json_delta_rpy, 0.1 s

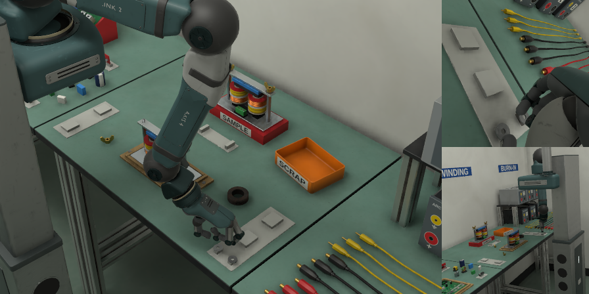R 245 -286 30, 0 0 -100, 50 -87 0, 18, tips 17 24 106, 17 70 108, 6 44 74. Base. Camera -419 -1095 1136, 50 60 -62, 76 -65 -1

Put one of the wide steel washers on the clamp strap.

{"arm": {"position": {"x": -0.2, "y": -0.7, "z": -0.6}}}
